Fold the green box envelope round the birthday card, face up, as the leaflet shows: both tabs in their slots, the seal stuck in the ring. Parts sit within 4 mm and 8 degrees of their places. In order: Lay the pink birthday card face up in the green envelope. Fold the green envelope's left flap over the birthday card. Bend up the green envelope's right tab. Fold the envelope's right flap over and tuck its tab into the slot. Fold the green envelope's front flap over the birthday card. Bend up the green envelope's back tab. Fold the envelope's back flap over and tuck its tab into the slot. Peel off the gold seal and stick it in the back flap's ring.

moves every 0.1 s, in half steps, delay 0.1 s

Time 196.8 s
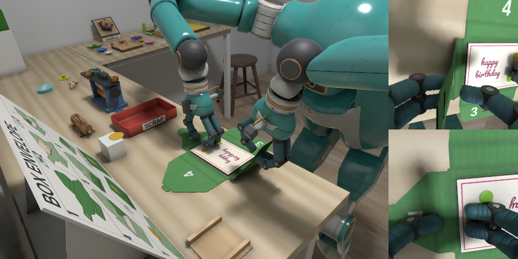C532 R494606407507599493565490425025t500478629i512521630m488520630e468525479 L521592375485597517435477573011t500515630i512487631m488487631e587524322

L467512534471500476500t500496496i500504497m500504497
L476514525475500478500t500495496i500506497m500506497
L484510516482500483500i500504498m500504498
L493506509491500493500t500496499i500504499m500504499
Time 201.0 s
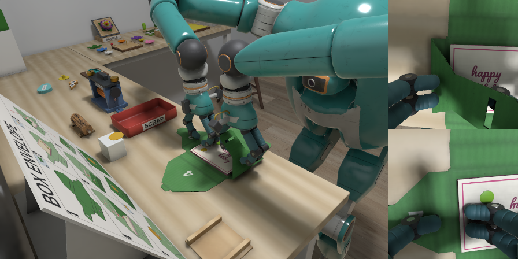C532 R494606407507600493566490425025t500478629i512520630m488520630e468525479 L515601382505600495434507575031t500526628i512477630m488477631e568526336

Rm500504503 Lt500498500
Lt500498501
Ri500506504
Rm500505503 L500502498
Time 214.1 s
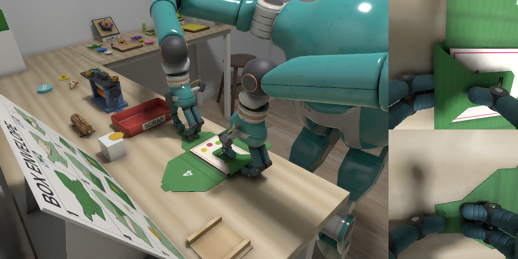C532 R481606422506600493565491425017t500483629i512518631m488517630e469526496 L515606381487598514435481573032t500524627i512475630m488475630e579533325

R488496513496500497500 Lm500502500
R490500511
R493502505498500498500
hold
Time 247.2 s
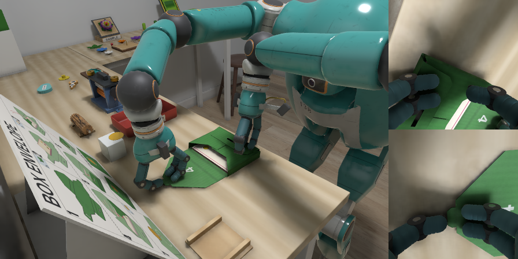C532 R473606368510599508576488564016t500484629i512517630m488517631e478539436 L518599386483595474462469413028t500523630i512477632m488479631e566532337

R500502500t500497500i500502500m500502499e500494500 Li500498503
R501506504500502500500m500502500e497494504 Li500498503
R501508506500504500500 Li500498503
R503508506m500501500
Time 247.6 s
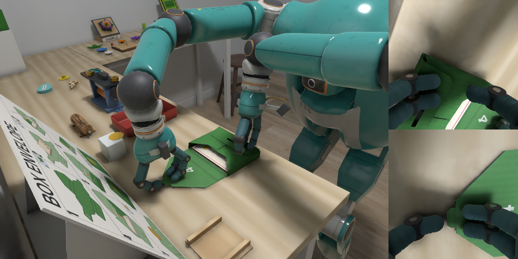C532 R473607368509599508576488563021t500481629i512518630m488518630e478538437 L518599386483595474462469413027t500523630i512478632m488479631e566533337

R505508505
R505504505498500502500 Li500498503
R503504504495500505500 L499512494
R504502503490500511500t500500501 Li500498502
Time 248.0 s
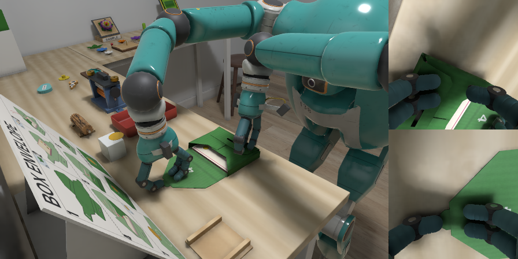C532 R474607369509599507577489562022t500480629i512519630m488519631e476538439 L518600386483595474462469413027t500523630i512478631m488479631e566532337

R502502502488500515500
R502500502488500515500
R502500502490500515500
R504500503490500513500t500502499
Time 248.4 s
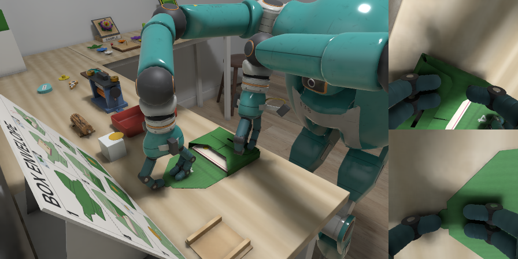C532 R475607370499600499578502563024t500478630i512519630m488519630e474535444 L518600386483595474462469413027t500523630i512479631m488479631e566533337

R504500503490500513500t500503499i500501501
R504500503490500511500m500501501e496484514 L499512496
R506500503493500509500t500504498
R508500503495500507500
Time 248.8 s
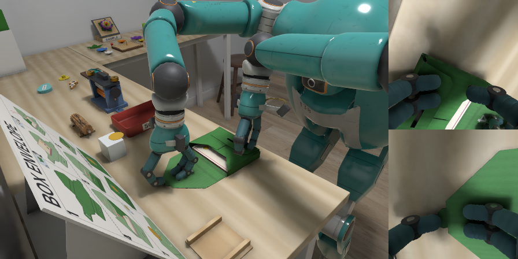C532 R475607370489599491577514562023t500478631i512518630m488518630e473532447 L518600386483595474462469413026t500523630i512479630m488479631e566533337

R506502503495498505500m500501501
Rt500505497
hold
R502504500 Li500497504
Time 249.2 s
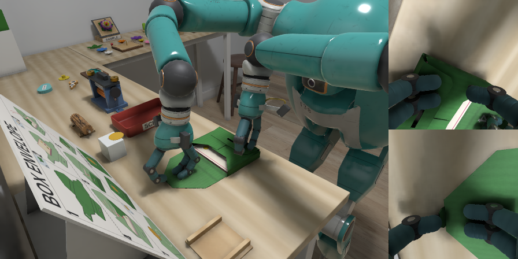C532 R476606371485598487576520562023t500479629i512519631m488519631e472531449 L518600386483595474462469413026t500523630i512479630m488479631e566533337

hold
Rt500501500
hold
hold
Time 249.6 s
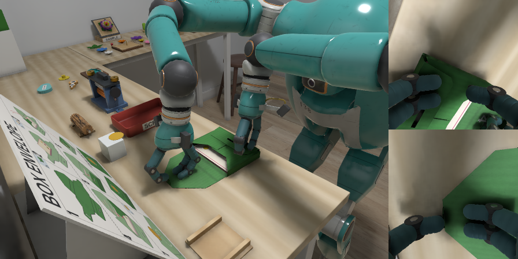C532 R476607371485598488576519562020t500482628i512519630m488519630e472531449 L518600386483595474462469413026t500523630i512479630m488479631e566533337

R502504500504500497500t500500501 Li500496504
R504504503507500493500t500499501
R504502503510500489500
R502502502510502487500t500499500m500502500
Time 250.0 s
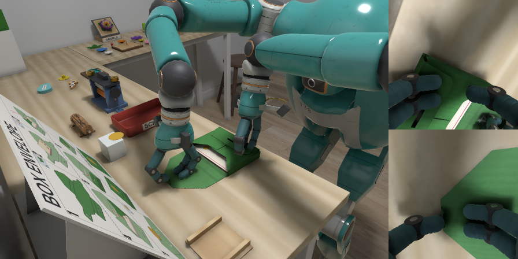C532 R477607371488599490577516562020t500481629i512519631m488519630e472531449 L518600386483595474462469413026t500523630i512479630m488479631e566533337

R500504502515502482500t500499500m500501500
R500504500517500478500
R502504500515500482500m500499500
R502504500512500487500t500499501 Li500495504
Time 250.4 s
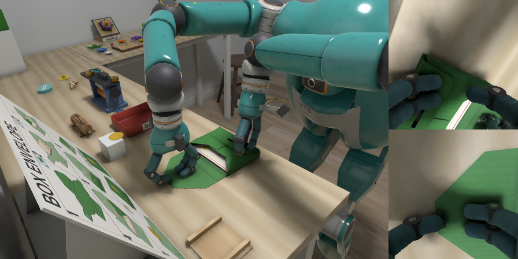C532 R477607372501600500578499563022t500480629i512519631m488520631e474534445 L518600386483595474462469413026t500523630i512479630m488479631e566533337

hold
R498504498
R495498495500500498500
R489492490503500496500 Li500495505
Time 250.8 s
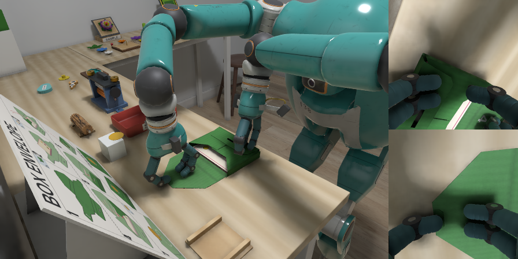C532 R478607372506600505578492562022t500480629i512519631m488519631e475536442 L518600386483595474462469413026t500523630i512479630m488479631e566533337

R485494488503500496500
R487498490503500496500
R493502495
hold
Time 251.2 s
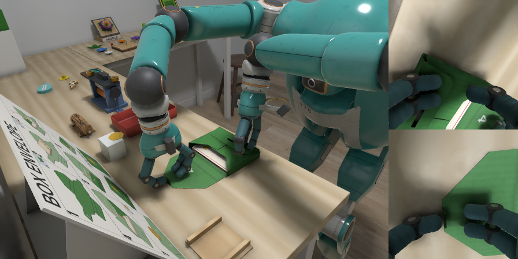C532 R475606370510599507577488562023t500479630i512519631m488519631e476537439 L518600386483595474462469413026t500523630i512479631m488479631e566533337

R498500498
hold
Li500494505
hold
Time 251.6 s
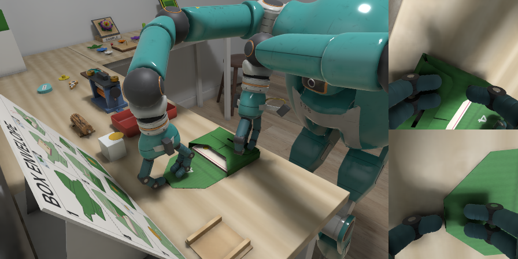C532 R475606370509599507577488562023t500479630i512519631m488519631e476537439 L518600386483595474462469413026t500523630i512479631m488479631e566533337

R498502500t500503500i500497500m500497500
R490506497497500506500t500505500i500495500m500495500 Li500494504
R485510492492502511500i500495500m500495500
R487508494493502509500t500504500i500495500m500495500 Li500493504
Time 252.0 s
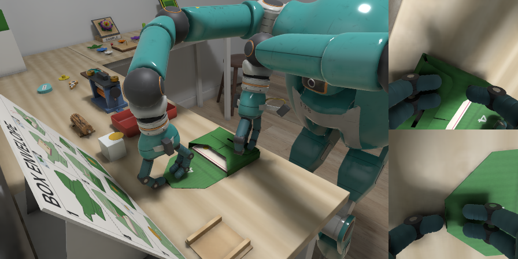C532 R475606370508599506578490562018t500482630i512517631m488517631e476537439 L518600386483595474462469413026t500523630i512479631m488479631e566533337

Rt500503500i500495500m500495500
Rt500503500i500495500m500495500
Rt500504500i500495500m500495500
Rt500504500i500495500m500495500
